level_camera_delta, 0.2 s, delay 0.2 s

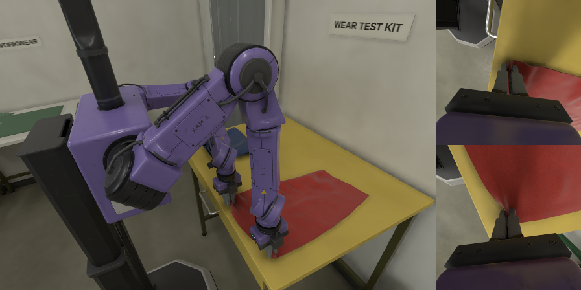R 111 647 411, 10 99 4, 90 -10 42, 8. L -6 647 620, 2 100 1, 88 -3 48, 11. Base. Camera 1502, -4 53 85, 100 8 0

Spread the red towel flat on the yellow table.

R500503500500500501501 L505503502500500500497 B500500500
